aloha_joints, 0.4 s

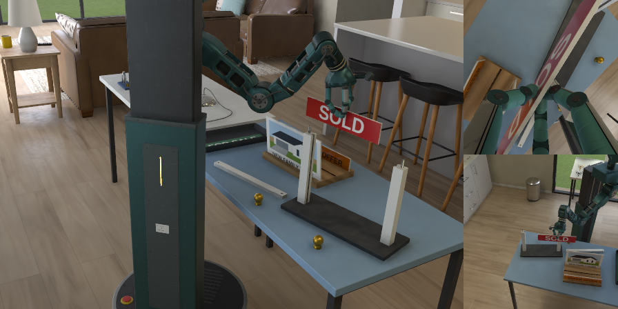R joints 93 46 98 29 -109 139, 91 -529 326, -10 -15 -98, -80 61 -1, 0, tips 0 -13 153, 5 3 151, -6 3 150. Torso joints 659. Base. Camera -1541 -537 890, 89 20 -41, 24 -97 3
[1.617, 0.804, 1.707, 0.501, -1.899, 2.426, 0.00, 0.000, -0.013, 0.153, 0.005, 0.003, 0.151, -0.006, 0.003, 0.150, 0.659, 0.000, 0.000, 0.000]

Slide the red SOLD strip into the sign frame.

[1.804, 0.980, 1.494, 0.632, -1.931, 2.295, 0.27, 0.000, 0.021, 0.128, -0.027, -0.017, 0.119, 0.026, -0.015, 0.119, 0.659, 0.000, 0.000, 0.000]
